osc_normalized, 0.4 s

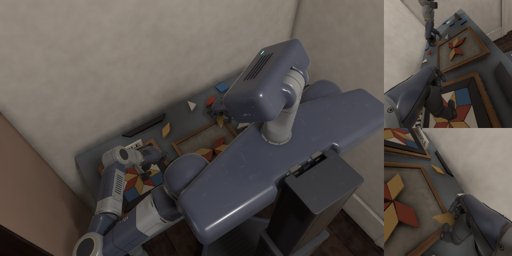R 449 -129 48, 0 1 -100, 83 55 0, 17, tips 17 24 107, 17 69 108, 6 44 63, -10 43 56, -22 41 51. L 372 224 86, 0 -1 -100, -26 97 0, 33, tips 16 -14 108, 16 -80 110, 6 -43 74, -10 -40 66, -22 -39 59. Base. Camera -238 335 1133, 54 -25 -81, -52 -85 -8

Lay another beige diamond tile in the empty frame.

[-0.248, 0.454, -0.042, -0.002, 0.004, 0.246, 0.96, 0.000, 0.000, 0.000, 0.000, 0.000, 0.000, 0.000, 0.000, 0.000, 0.000, 0.000, 0.000, 0.000, 0.000, 0.000, 0.000, 0.002, -0.001, 0.000, 0.000, 0.000, 0.31, 0.000, 0.000, 0.000, 0.000, 0.000, 0.000, 0.000, 0.000, 0.000, 0.000, 0.000, 0.000, 0.000, 0.000, 0.000, 0.000, 0.000, 0.000]
